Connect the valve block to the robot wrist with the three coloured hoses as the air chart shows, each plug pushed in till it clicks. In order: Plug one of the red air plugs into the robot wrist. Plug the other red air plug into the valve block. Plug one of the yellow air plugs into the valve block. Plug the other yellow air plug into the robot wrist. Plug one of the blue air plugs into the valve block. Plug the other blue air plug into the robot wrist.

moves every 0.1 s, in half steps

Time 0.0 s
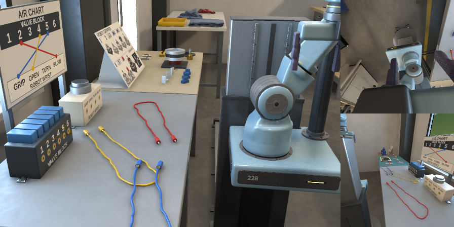C522 R587550428500600500401500512072e635505493

hold
hold
R494498501
R483498502498498499500
R469496503495496496500
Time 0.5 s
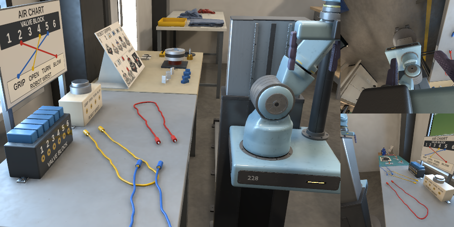C522 R584550428501600499401501511072e633505493

R458494504493494496500e477486497
R448494506493492496500e473484496
R438494509493492496500e463480498
R425496513490492497500e454478499
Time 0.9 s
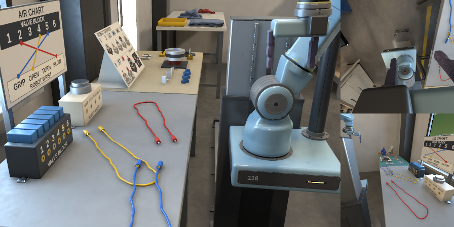C522 R572548429504600494400505505072e626501492

R416498517487492497500e449476499
R408502523487490497500e442474501
R401506529487490497500e433474502
R395512536486490499500e428474506
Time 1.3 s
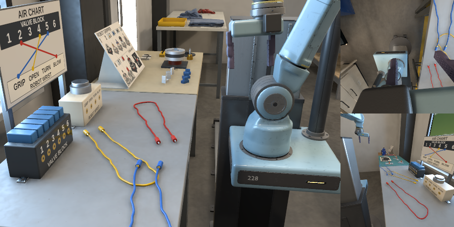C522 R551549434508598484400508497072e614495492

R390520542486490499500e424476507
R388528551486492501500e418478508
R388536558486492501500e416482514
R393542564487492503500e414486517
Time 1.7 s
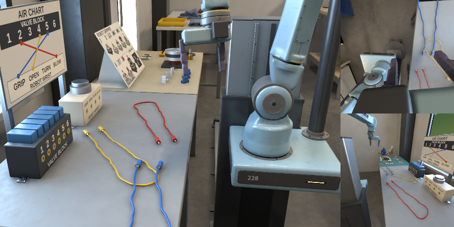C522 R527556445510596474401507489072e596490494

R395552571487494503500e411490520
R400560578489494504500
R407568584491494505500
R416574589492494506500
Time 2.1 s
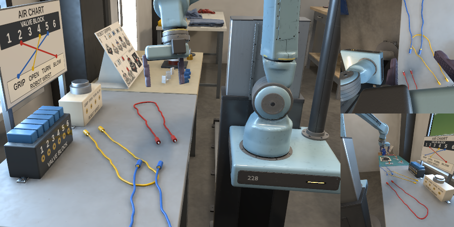C522 R506569461509594467401504484072e575489499

R428578594495496506500
R439582593496496505500
R451586591499496504500
R463586592499496504500
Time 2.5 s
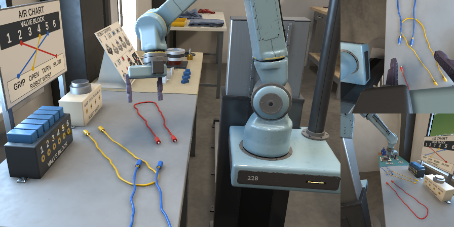C522 R494585479508593465402501481072e557491506

R474582588501496506500
R484580585502496504500e438522532
R491578580503496503500e440524528
R498572571504496501500e447524529
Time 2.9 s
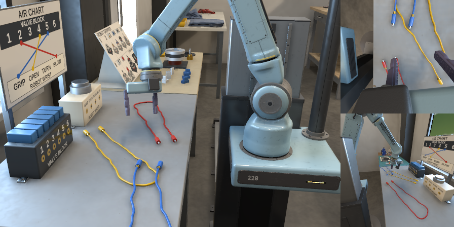C522 R489604499507594466403498477072e543496513

R505566566504496501500e453524531
R509558559503496500500e461522528
R511550550503496500500
R511544540504496498500
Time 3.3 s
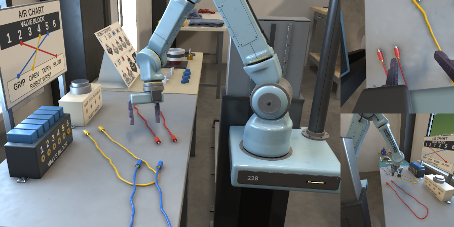C522 R491617511508594468403499474072e534501520

R510534532
R508526525503498500500
R507516516e490506502
R504508508
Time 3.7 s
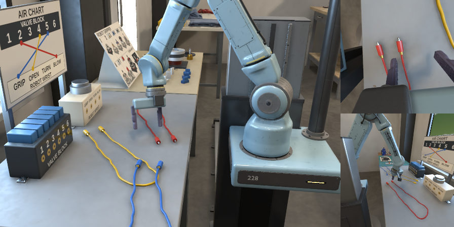C522 R492622516509595469404500473072e530504523

hold
hold
hold
R501506493500500500479
R504514485500500500460
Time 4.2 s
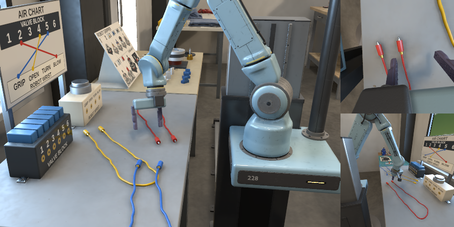C522 R493622516509595469404500473072e529504523

R507528479500502500460
R507540479500502500464
R502542481
R497536485
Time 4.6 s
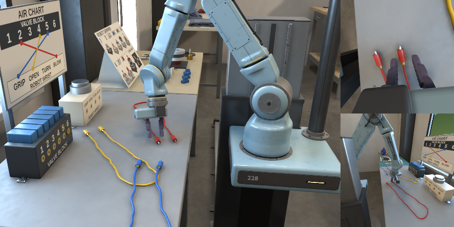C522 R494630511509595469403500474027e524508524

R498520490
R500506497502500501473
R500502500
R500502500500500500500
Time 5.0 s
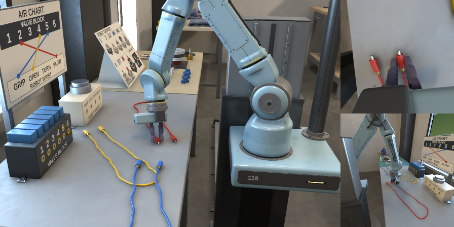C522 R493632510508595470403500474014e522509524

R500502500
hold
hold
R499484502500508500500
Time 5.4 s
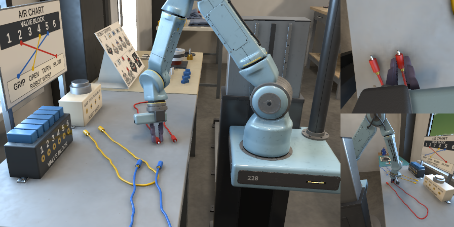C522 R493632510508595470404500474013e522509524

R497466503500516500500
R492446509500526500500
R486438514500532500500
R480444525500536500500
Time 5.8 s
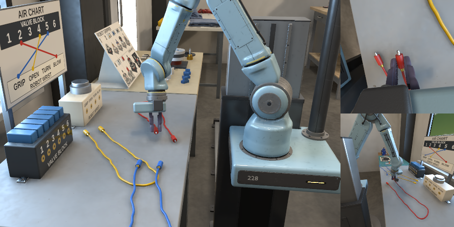C522 R491622512503595469400500491013e530503521

R473460532500538500500
R466476544500538500500
R461486551500538500500
R461490553500536500500
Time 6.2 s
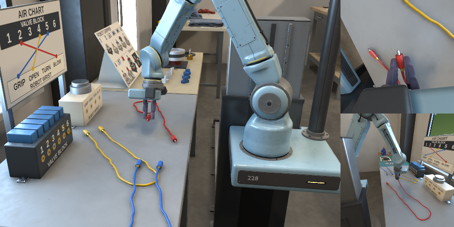C522 R486616519495595469401500516013e533502521

R461492553500536500500
R461492553500536500500
R460494555500538500500
R460492555502538501500
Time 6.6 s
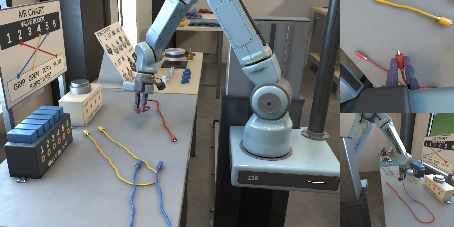C522 R477614531487595471409501542013e530504523

R461492553502538501500
R461492553502536501500
R460492552500536500500
R461492553500536500500
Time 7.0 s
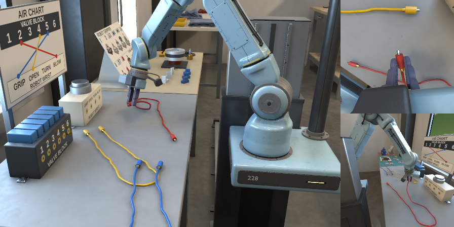C522 R468613542479595476425500566013e527506525

R460492555500538500500
R463492555502538501500
R461492553502536501500
R461492553500536500500
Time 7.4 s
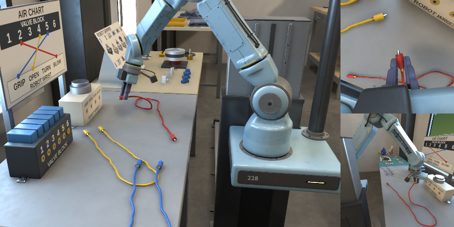C522 R458611555473595484449500586013e522510526

R460492555500536500500
R463492555502536501500
R463492555502538501500
R463492555500538500500
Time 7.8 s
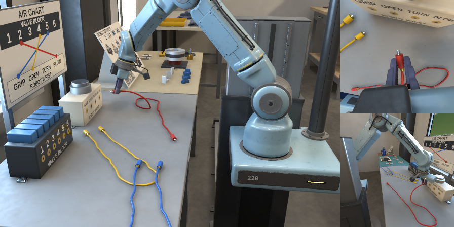C522 R449609567469595492475500597013e516515526

R463492555500536500500
R463492555502536501500
R465494549502534501500
R472494537500526500500
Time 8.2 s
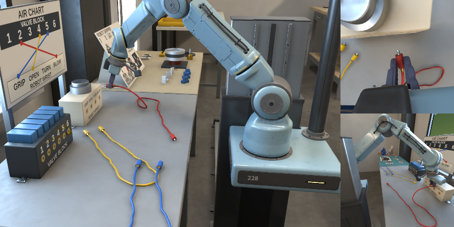C522 R441607578468595501502500600013e509521527

R484496526500516500500
R490498515502510501500
R495500506
R499500502500502500500
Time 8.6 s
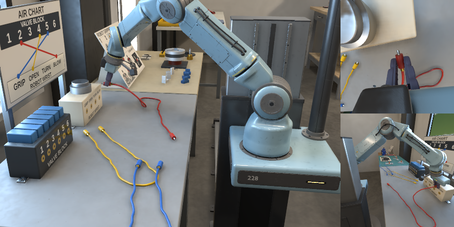C522 R438607582468595504511500599013e506524527

hold
hold
R500500500
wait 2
R500522503
R500544503
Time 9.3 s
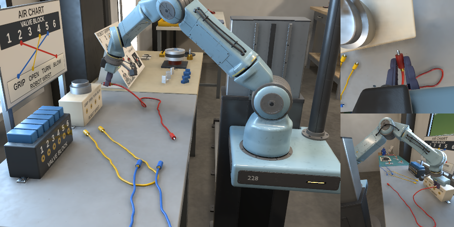C522 R438607582468595504511500599013e506525528

R499562504498500499500
R499564504
R492550504501502498500
R483526502
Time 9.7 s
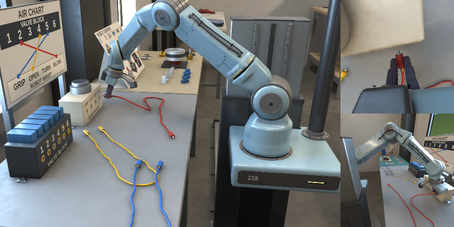C522 R438621583469595504512500599013e502531531

R479508501500500500500
R482504503
R483500502
R482498500
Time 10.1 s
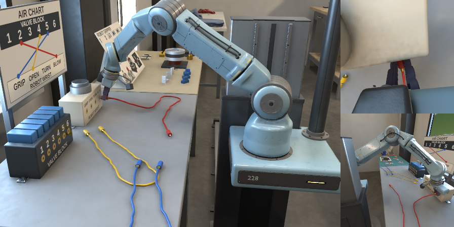C522 R434622584470595504512500599013e499534531

R480498502
R477498502
hold
R486500501
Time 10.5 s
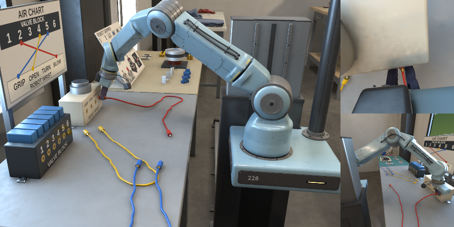C522 R432622584470595503512500599013e498536531

hold
hold
R493500499
R500500500
R503500500
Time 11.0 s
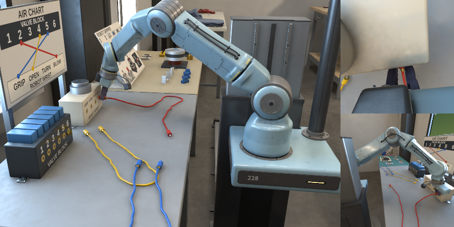C522 R432622584470595504512500599013e499535531

hold
hold
R501498498500500500510
R501498498500500500509
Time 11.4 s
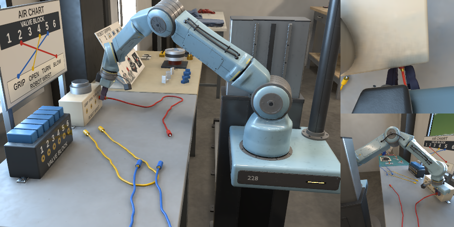C522 R432622584469595504512500599013e499535531

hold
hold
R503496500
R508478496e505488488
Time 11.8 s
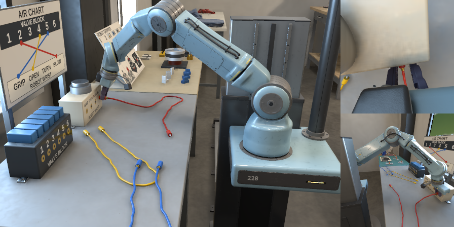C522 R433622584469595504512500599022e499534531

R515458491500498500500
R530448483500490500500
R542450477500480500500
R547470469500470500500
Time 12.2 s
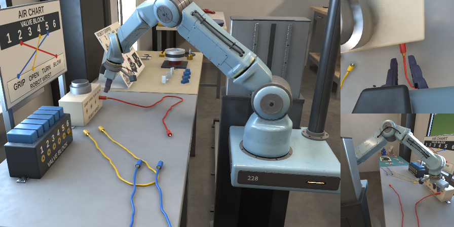C522 R437613581469595502507500600022e505525528

R546494463498464499503
R546506460498462499500
R546506460500460500500
R546504460500460500500
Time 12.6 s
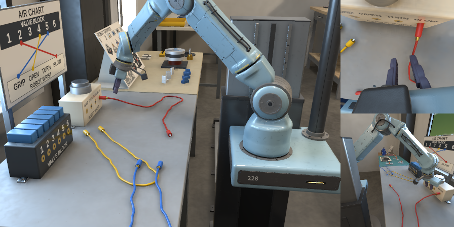C522 R449611572469595493476500597025e514517529

R546504460500462500500
R546504460500462500500
R547506461498462499500
R549506460498462499503
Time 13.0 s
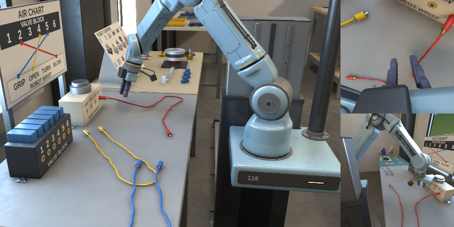C522 R459612564473595484449500586025e521512531

R547504459500462500500
R546504460500460500500
R547506461498462499500
R547506461498462499500
